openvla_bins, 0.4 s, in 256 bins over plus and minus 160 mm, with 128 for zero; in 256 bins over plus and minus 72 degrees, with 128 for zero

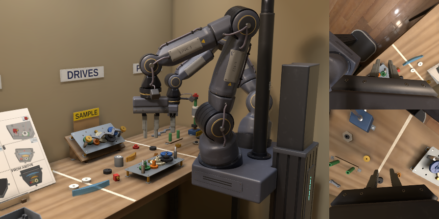R 38 90 1638, 0 98 19, -5 19 -98, 32. L -45 79 1139, 0 98 20, -99 2 -10, 23. Camera 524, 0 -98 -20

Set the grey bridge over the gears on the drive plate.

131 113 203 128 170 136 74 128 128 128 128 128 128 53
